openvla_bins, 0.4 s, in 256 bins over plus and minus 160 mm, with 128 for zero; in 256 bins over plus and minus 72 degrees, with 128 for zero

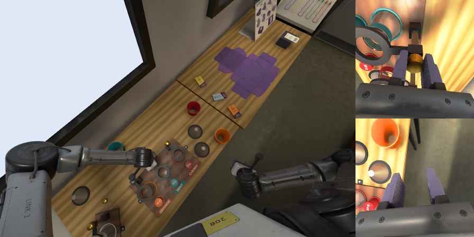R 316 228 699, 23 -16 96, 91 39 -15, 40. L -148 233 747, 0 37 93, -66 -70 27, 26. Base. Head -20 69. Camera 963, 0 -36 -93

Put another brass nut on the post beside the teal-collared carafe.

128 128 128 128 128 128 108 128 129 128 129 135 147 0 128 128 128 128 128
